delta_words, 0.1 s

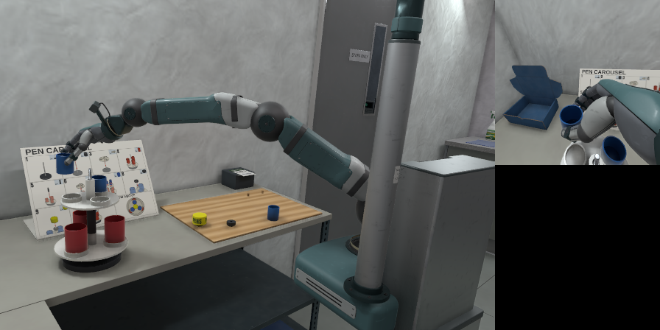R -476 270 1053, -58 71 -40, -56 1 83, 38, tips 15 16 125, 21 69 125, 4 68 126. Camera 564, 2 24 97, 100 -7 0

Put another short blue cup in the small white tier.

R left 14 down 16 near 30 ccw 2 tipleft 1 close 14t501512498i500494498m500495499
